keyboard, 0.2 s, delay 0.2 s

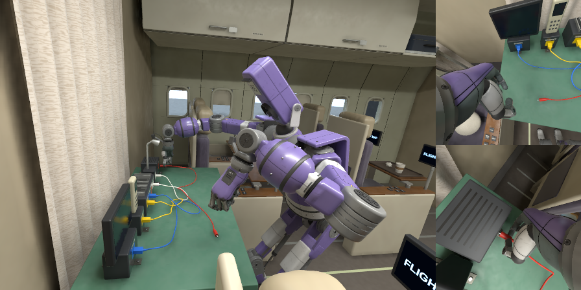R -283 531 1234, 6 82 -57, -9 58 81, 0, tips 18 36 105, 19 57 108, 6 45 63, -10 43 56. L 49 375 613, 16 93 34, 75 -34 57, 13, tips 17 -27 106, 17 -67 108, 7 -44 74, -10 -40 66. Base. Camera 569, 2 29 96, 100 -6 0

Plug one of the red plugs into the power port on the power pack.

R> a2 L> x1
